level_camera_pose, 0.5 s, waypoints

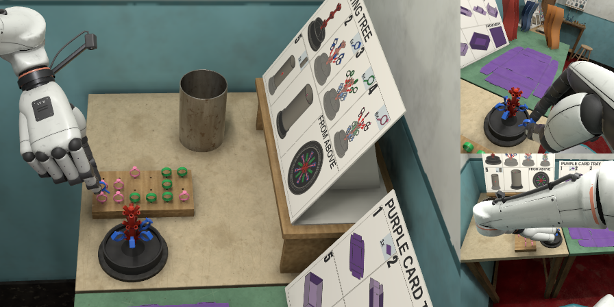R -190 1020 975, 38 92 -12, 15 -18 -97, 0, tips 22 54 176, 23 80 178, 9 64 89, -14 61 80, -31 59 72. Base. Camera 1157, 4 69 72, 100 -6 0
R452755494538592488515482403000t500500500i500500500m500500500r500500500l500500500 B500500500

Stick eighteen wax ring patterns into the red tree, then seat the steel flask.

R453758489537591479463493407000t501509497i501491497m500500501l501499500
